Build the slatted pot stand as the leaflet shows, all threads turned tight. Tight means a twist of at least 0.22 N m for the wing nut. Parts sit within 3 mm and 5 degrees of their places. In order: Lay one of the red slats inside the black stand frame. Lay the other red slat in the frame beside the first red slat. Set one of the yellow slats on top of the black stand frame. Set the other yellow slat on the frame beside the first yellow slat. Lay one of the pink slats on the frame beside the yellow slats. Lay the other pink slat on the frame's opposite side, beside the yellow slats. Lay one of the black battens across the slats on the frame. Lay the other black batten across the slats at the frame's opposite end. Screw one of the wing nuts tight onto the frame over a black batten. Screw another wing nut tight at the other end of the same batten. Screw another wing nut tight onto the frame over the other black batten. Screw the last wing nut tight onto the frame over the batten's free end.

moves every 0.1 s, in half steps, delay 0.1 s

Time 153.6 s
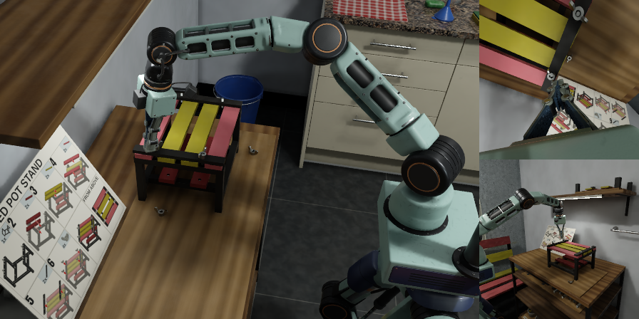C539 R447708516486599502558510419000e545635515

R494498559510434501500
R520502558510436499500
R544502540512436498500
R557504518512436500500
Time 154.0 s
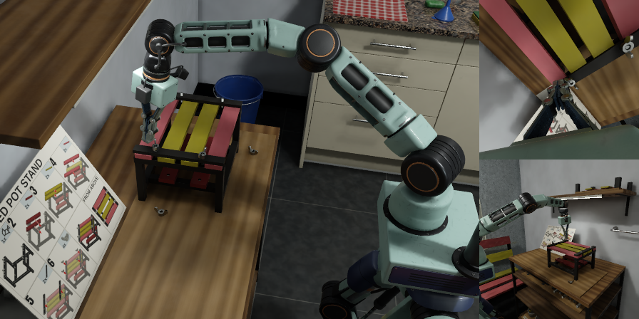C539 R450708527485599502589514458000e548636522

R555504488510436499500e555470535
R548504465510436497500e539480523
R523504448510436497500
R500502439510436497500
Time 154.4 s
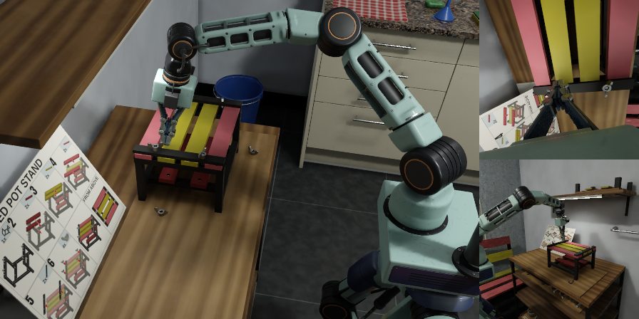C539 R459709521484599502599516506000e558631527

R472500445510436497500
R453498464510434499500
R442496490510434499500
R444496516510436499500
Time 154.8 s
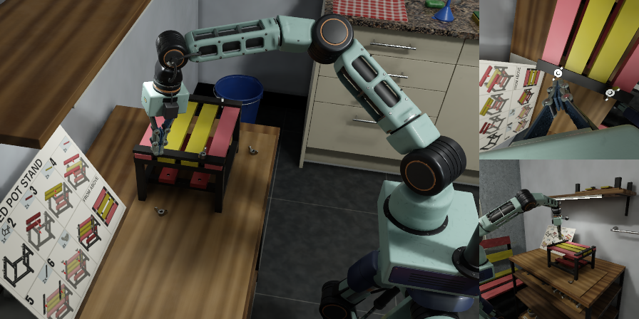C539 R451708514485599502584512553000e549637523

R459498540510436499500
R481498555510436501500
R510500557510436501500
R531502552510436499500
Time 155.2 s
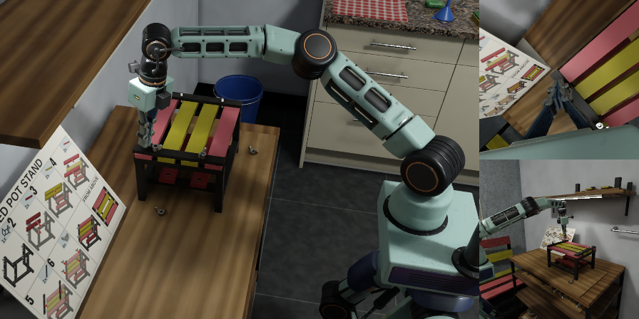C539 R446708523484599502549506587000e545644524

R549504532512436498500
R557504502512436498500
R553504477510436499500
R538504454510436497500
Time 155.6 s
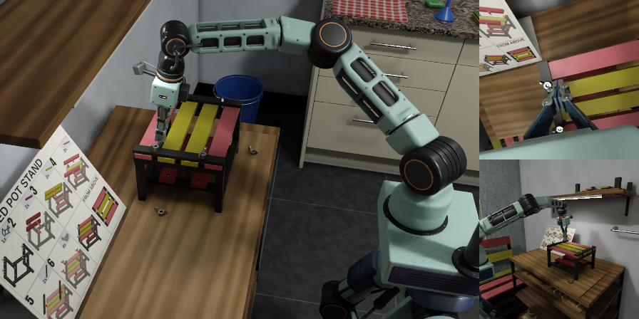C539 R457709526484599502502498600000e556639532

R512504442510436497500e500500502
R488502439510434497500e477514491
R462498457510436497500e459526477
R446496477510436497500
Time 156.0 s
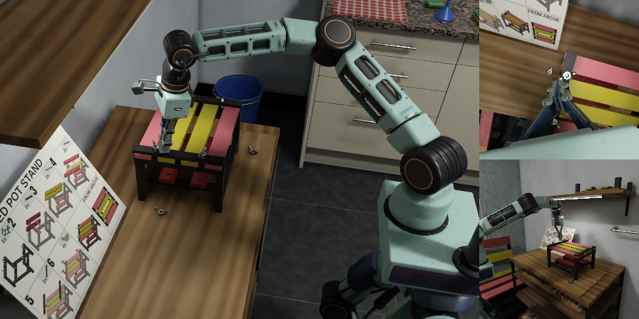C539 R456709515485599502455491589000e553641531

R442496502510436499500
R449498529510436499500
R469498551510434501500
R492500558510434499500
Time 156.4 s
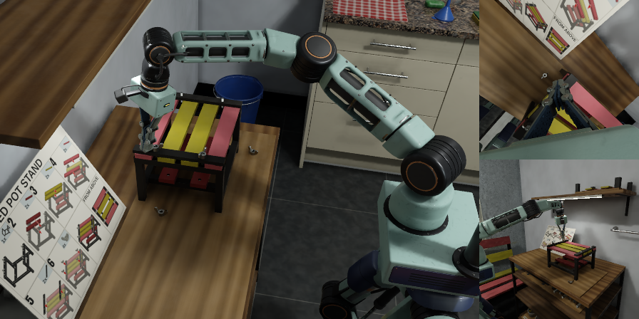C539 R445709519485599501418487555000e543648525

R521500554512438500500
R542504545512436500500
R557504518510434499500
R557504488510436497500
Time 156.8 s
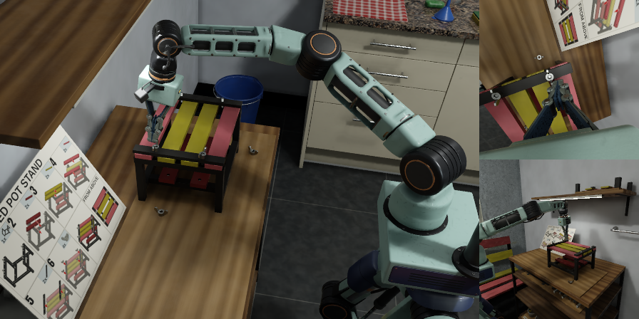C539 R453709527484599502402484509000e551648533

R545504463510436497500
R525502446510436499500
R498502442510436497500
R473500449510436497500
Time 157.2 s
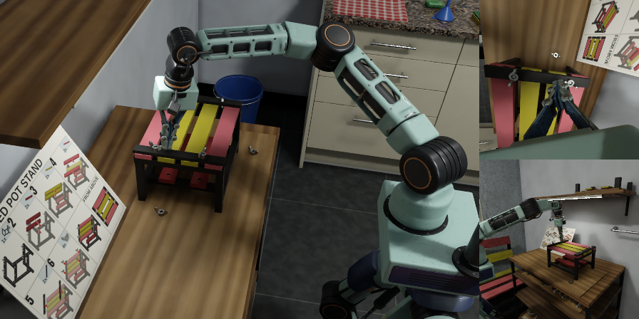C539 R459709518484599502409486461000e555646536

R453498470510436497500
R449494493510436499500
R466486505510436499500
R489476508510436499500
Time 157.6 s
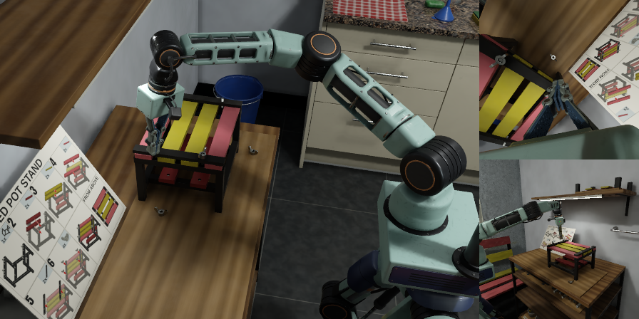C539 R450708514485599502439492421000e546649529

R504476514510436501500
R511484521510436499536e510506513
R512496527512436498500
R509502523510440499500
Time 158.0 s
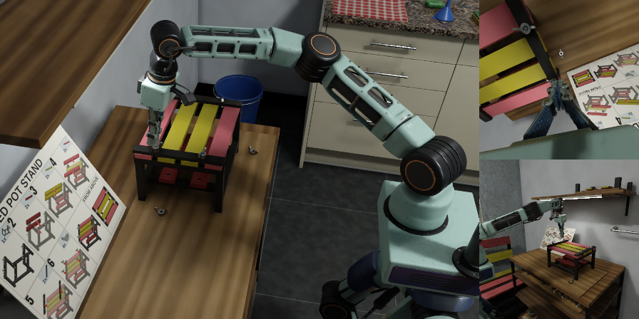C539 R451704519484599502483499401007e548650531

R506504513506462499500
hold
R500500500
hold
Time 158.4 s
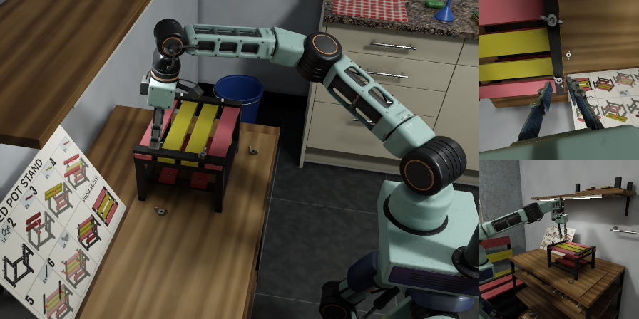C539 R452705520484599502500502400036e549650532

hold
hold
R500504500499490496500
R497506494501480492500e475546493
R498508498501484492500e465580497
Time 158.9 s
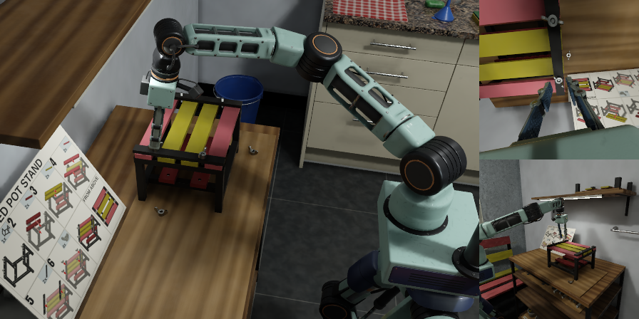C539 R452705520486599501505502400036e546654532

R501510504499494496500e478558501
hold
hold
hold
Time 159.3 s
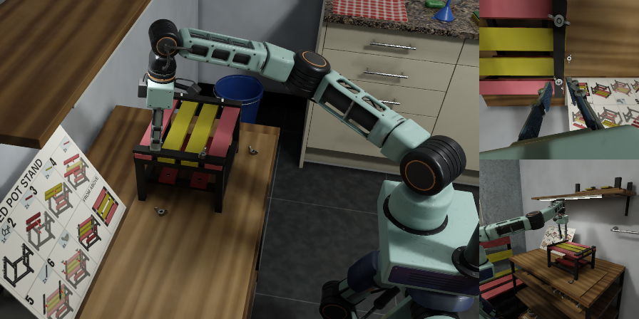C539 R452706521488599500510501401036e544662532

hold
R498508500499514490500
R498516500498526482500
R494520497498524484500
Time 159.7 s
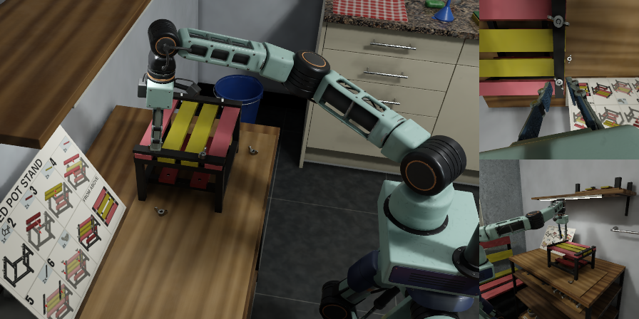C539 R452707521493600500503500400036e540662527

R496518501500516488500
R498512500501508494500
hold
hold
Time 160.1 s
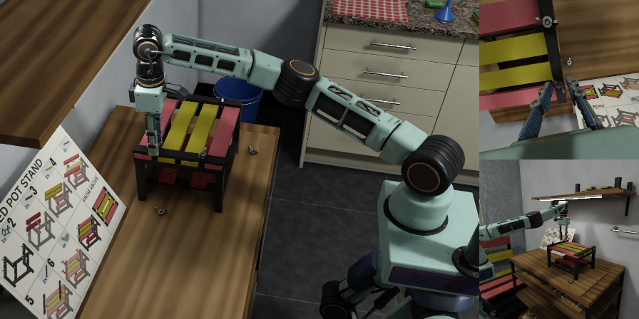C539 R451711520501600500493500400036e536662522

hold
R500500500
R500500500500500500472
hold
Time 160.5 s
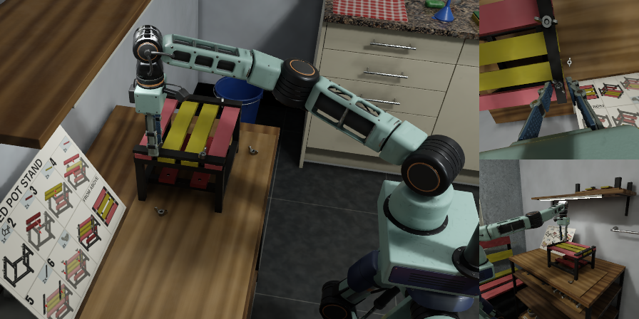C539 R451711520501600500493500400034e536662522

R500500500
hold
hold
hold
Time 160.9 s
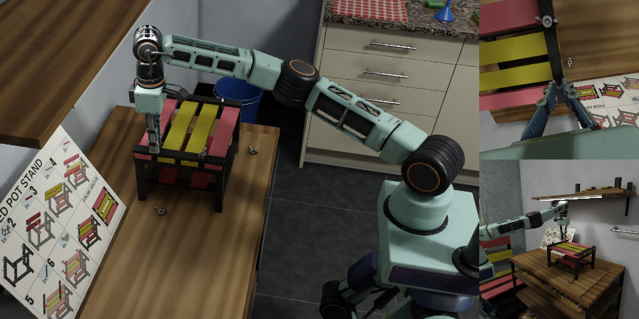C539 R451711521501600500493500400016e536662522

hold
hold
R500500498500544500500
R500500498500586500500
R500500498500600502500
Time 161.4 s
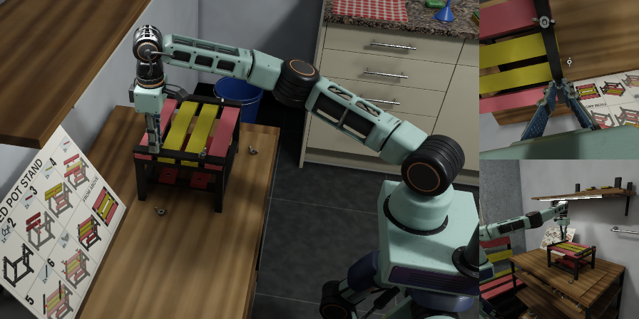C539 R451711521501600500470500404016e536662522

R500500498500598502500
R500500498500600500500e498504498
R500500498500596500500
R500500498500574500500
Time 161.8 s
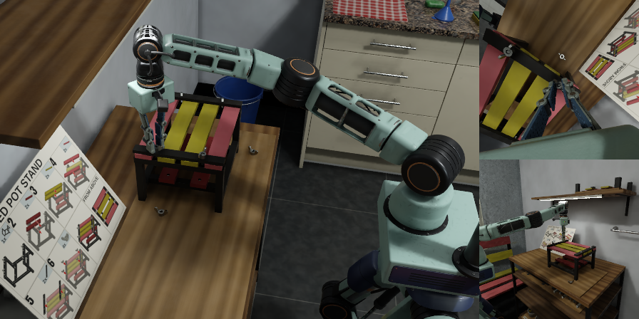C539 R451711521501600500413501450016e536662522

R500500498500550500500
R500500498500538500500
R499500496500536502500
R499498496500536502500
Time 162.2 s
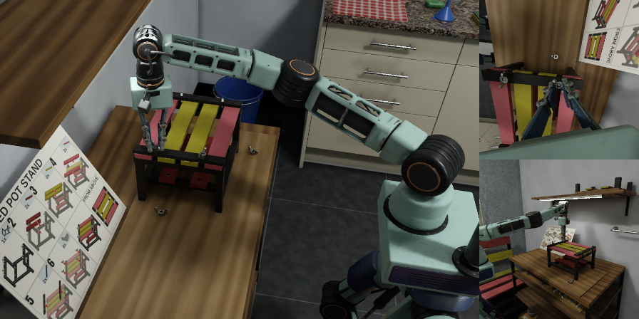C539 R452711521501600500401501487016e536662522

R500498498500536500500
R500498498500536500500
R499498496500536500500
R497498496500536500500
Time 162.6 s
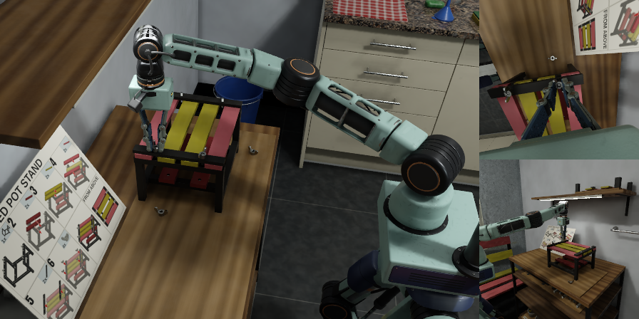C539 R452711521501600500401501515016e536662522

R497498496500536500500
R498498498500536500500
R498498498500534502500
R497498496500526502500
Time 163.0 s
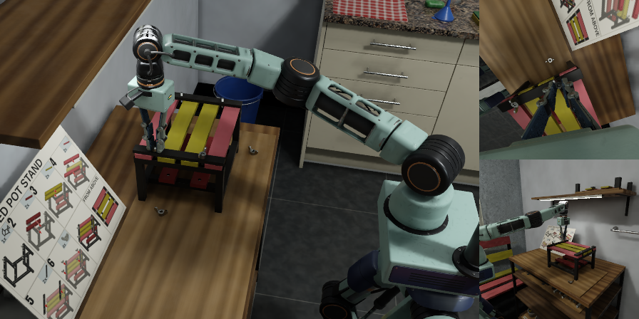C539 R452711521501600500409501541016e536661522

R497498496500518500500
R500500500500496500500
hold
R500500500
